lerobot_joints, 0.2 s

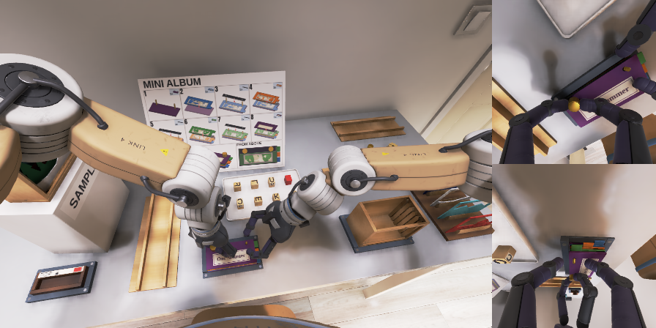R joints 70 26 -103 102 -39 -6 -30, 305 -25 37, -7 58 -81, -99 -10 1, 32, tips 0 -24 146, 0 24 146. L joints 92 -6 -126 98 -55 -3 -105, 295 66 21, 0 1 -100, -47 -88 -1, 12, tips 0 15 129, 0 -14 130. Torso joints 600. Base. Camera 93 -5 604, 63 -3 -77, -5 -100 0
{"right_j1.pos": 69.7, "right_j2.pos": 26.2, "right_j3.pos": -102.8, "right_j4.pos": 102.0, "right_j5.pos": -39.1, "right_j6.pos": -6.3, "right_j7.pos": -29.8, "right_grip.pos": 25, "right_thumb_x.pos": 0.0, "right_thumb_y.pos": -24.4, "right_thumb_z.pos": 146.1, "right_index_x.pos": 0.0, "right_index_y.pos": 24.4, "right_index_z.pos": 146.3, "left_j1.pos": 92.0, "left_j2.pos": -6.1, "left_j3.pos": -125.7, "left_j4.pos": 98.2, "left_j5.pos": -54.5, "left_j6.pos": -3.4, "left_j7.pos": -105.4, "left_grip.pos": 10, "left_thumb_x.pos": 0.0, "left_thumb_y.pos": 14.8, "left_thumb_z.pos": 129.2, "left_index_x.pos": 0.0, "left_index_y.pos": -13.9, "left_index_z.pos": 129.7, "t1.pos": 599.8, "forward.pos": 0.0, "left.pos": 0.0, "turn_left.pos": 0.0}

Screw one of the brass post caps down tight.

{"right_j1.pos": 68.9, "right_j2.pos": 25.9, "right_j3.pos": -103.4, "right_j4.pos": 101.3, "right_j5.pos": -38.5, "right_j6.pos": -7.3, "right_j7.pos": -30.8, "right_grip.pos": 29, "right_thumb_x.pos": 0.0, "right_thumb_y.pos": -23.9, "right_thumb_z.pos": 146.2, "right_index_x.pos": 0.0, "right_index_y.pos": 28.6, "right_index_z.pos": 148.4, "left_j1.pos": 92.2, "left_j2.pos": -6.3, "left_j3.pos": -126.7, "left_j4.pos": 98.1, "left_j5.pos": -53.3, "left_j6.pos": -3.3, "left_j7.pos": -133.6, "left_grip.pos": 0, "left_thumb_x.pos": 0.0, "left_thumb_y.pos": 9.7, "left_thumb_z.pos": 126.0, "left_index_x.pos": 0.0, "left_index_y.pos": -4.9, "left_index_z.pos": 124.9, "t1.pos": 601.9, "forward.pos": 0.1, "left.pos": 0.3, "turn_left.pos": 0.0}
